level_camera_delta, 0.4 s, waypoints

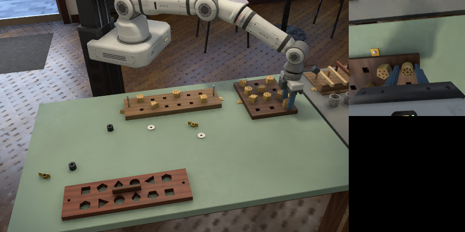R 421 825 1115, 0 100 1, 17 1 -99, 40. Base. Camera 1642, -3 62 79, 100 4 0

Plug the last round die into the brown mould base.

R500499500500500500481 B501500500
